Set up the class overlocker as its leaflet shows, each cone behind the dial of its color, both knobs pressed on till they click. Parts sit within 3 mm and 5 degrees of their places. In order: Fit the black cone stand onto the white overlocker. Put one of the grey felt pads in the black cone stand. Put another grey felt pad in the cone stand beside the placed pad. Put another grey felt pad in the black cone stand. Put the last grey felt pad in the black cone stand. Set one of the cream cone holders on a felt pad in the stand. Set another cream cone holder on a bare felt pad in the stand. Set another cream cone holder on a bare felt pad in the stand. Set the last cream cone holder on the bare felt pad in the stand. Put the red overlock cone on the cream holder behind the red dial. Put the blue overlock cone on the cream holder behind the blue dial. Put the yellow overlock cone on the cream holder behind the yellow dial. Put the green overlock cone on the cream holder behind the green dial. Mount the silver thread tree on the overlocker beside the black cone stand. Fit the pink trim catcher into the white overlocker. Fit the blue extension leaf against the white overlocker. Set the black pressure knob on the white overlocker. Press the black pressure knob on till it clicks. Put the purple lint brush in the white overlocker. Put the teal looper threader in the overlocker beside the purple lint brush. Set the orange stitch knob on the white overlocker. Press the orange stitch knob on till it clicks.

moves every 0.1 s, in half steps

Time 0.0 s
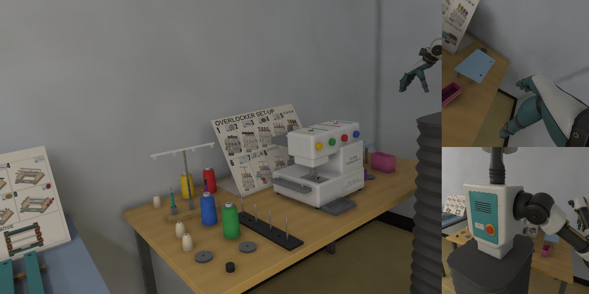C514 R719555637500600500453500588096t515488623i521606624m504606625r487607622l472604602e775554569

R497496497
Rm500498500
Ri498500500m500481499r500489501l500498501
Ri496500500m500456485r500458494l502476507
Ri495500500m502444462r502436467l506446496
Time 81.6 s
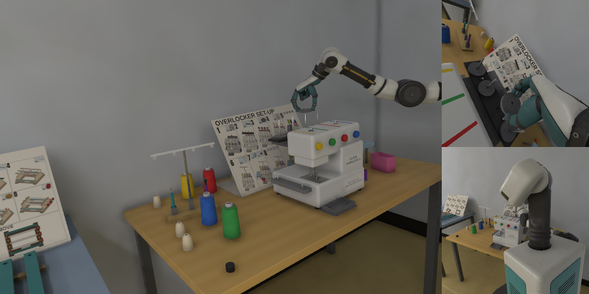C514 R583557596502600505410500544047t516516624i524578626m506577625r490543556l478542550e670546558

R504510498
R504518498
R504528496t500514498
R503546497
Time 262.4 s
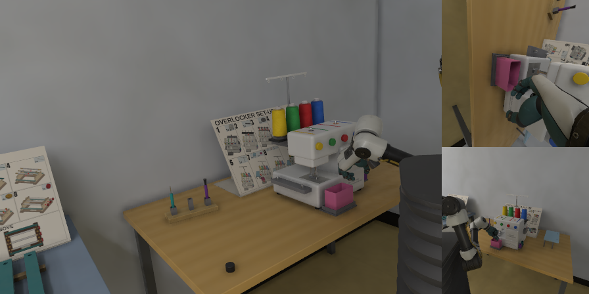C514 R610608525557567548418541540035t515522625i524572626m506572625r490541566l479539560e665597461

R528500502508480466500
R531500505506480464500
R533502506508480463500
R534504508509480464500
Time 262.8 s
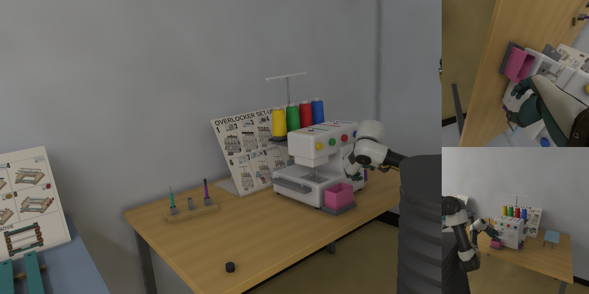C514 R617608527563549560425559531035t515522625i524572626m506572625r490541566l479539560e666597458

R536506509508482466500
R537506510508482466500
R538508512509480464500
R538510512508480466500
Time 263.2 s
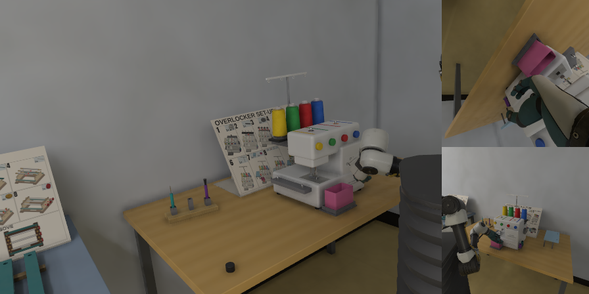C514 R625609530564531570437573526035t515522625i524572626m506572625r490541566l479539560e672595456

R543512513506480464500
R544514514508482463500
R544516517509480464500
R544516517508480466500
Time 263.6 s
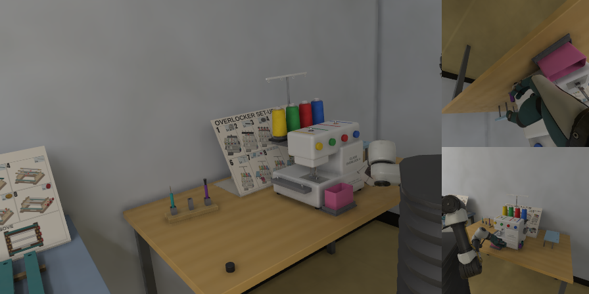C514 R633612533559512580453585522035t515522625i524572626m506572625r490541566l479539560e681591457

R546516519508480466500
R547518520508482466500
R546520522509482464500
R546522522508482466500
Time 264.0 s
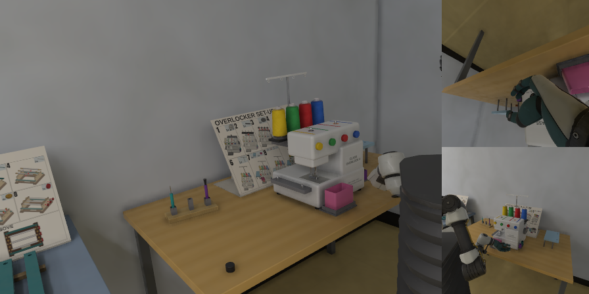C514 R642615538550494587471593523035t515522625i524572626m506572625r490541566l479539560e691585459

R546522522508480463500
R543520522506480464500
R537518519506482467500
R530516515506484470500
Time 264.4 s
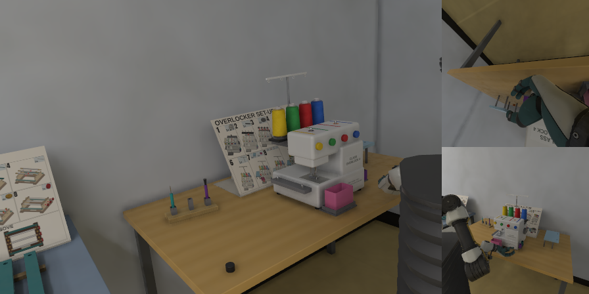C514 R650619542535480591491597524035t515522625i524572626m506572625r490541566l479539560e698579462

R517510508505490477500
R507502504502494486500
hold
hold
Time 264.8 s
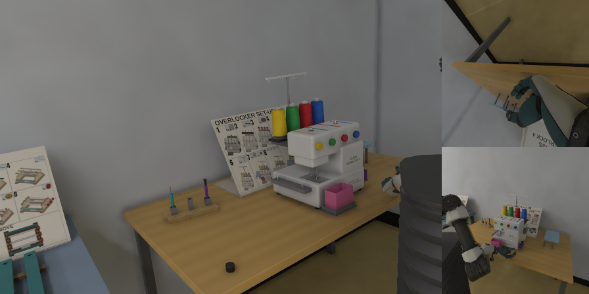C514 R652620543530476592498597526035t515522625i524572626m506572625r490541566l479539560e699578462

hold
B499499501
B497496505
B492490511
R500500500 B486483519
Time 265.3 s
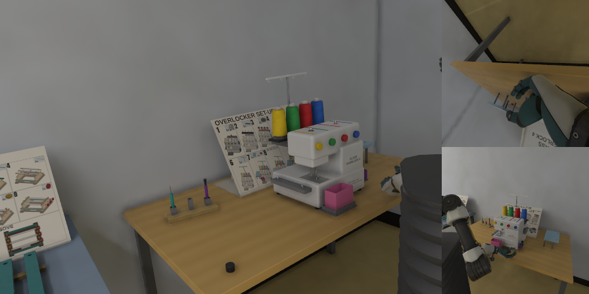C514 R652620544528476593498597526035t515522625i524572626m506572625r490541566l479539560e700578464

B481477525
B478472530
B476469534
B474467537
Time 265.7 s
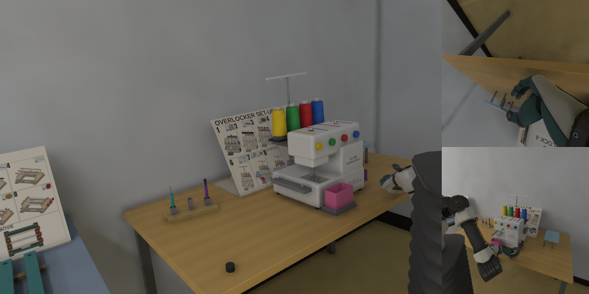C514 R653620552521476595495597525035t515522625i524572626m506572625r490541566l479539560e708578476

B474467537
B474467536
B477470532
B480474528
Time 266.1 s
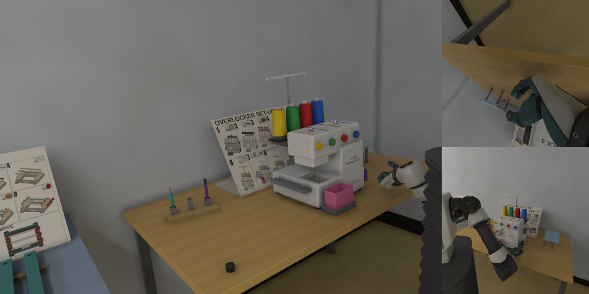C514 R654620562511476597493597525035t515522625i524572626m506572625r490541566l479539560e715578491

B484480523
B488486517
B493492509
hold
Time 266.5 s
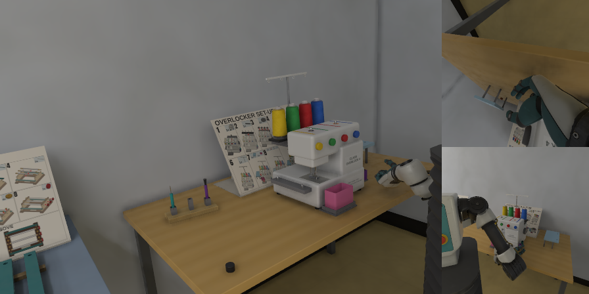C514 R653620566506476597492597524035t515522625i524572626m506572625r490541566l479539560e718579499

hold
hold
hold
hold
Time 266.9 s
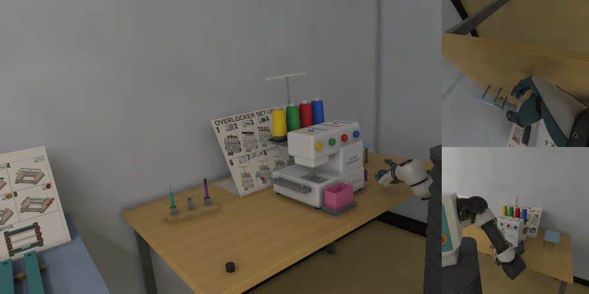C514 R653620566506476597492597524035t515522625i524572626m506572625r490541566l479539560e719578499

R507498510500494500500
R512498522500486500500
R521500556497482500500
R526502588497482500500
